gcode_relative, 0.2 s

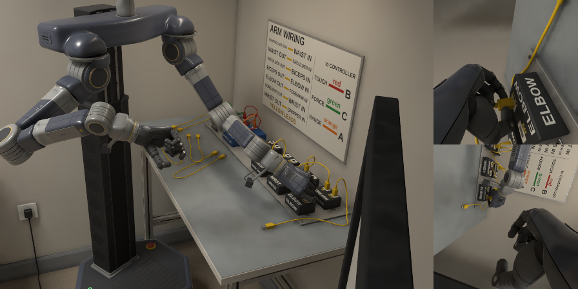R 460 -238 1052, 85 0 -53, 0 100 0, 23, tips 16 20 106, 16 74 107, 7 43 74, -10 40 66, -22 39 60. L 699 143 853, 42 61 -67, -86 51 -7, 4, tips 15 -33 106, 18 -59 110, 6 -45 63, -10 -43 56, -22 -42 51. Base. Camera 1181 -1066 1637, -53 73 -43, 80 59 3

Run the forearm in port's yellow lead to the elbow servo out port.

T1 G91 G1 X0.5 Y0.0 Z-0.2 A0.0 B0.0 C0.0 S23.6
T2 G91 G1 X0.8 Y-0.2 Z4.8 A0.1 B-0.2 C0.0 S13.7
T2 M100 (thumb) -2.1 20.1 5.7
T2 M100 (index) -4.3 -23.8 7.5
T2 M100 (middle) 0.0 0.7 6.8
T2 M100 (ring) 0.1 1.2 5.8
T2 M100 (little) 0.8 2.0 4.1
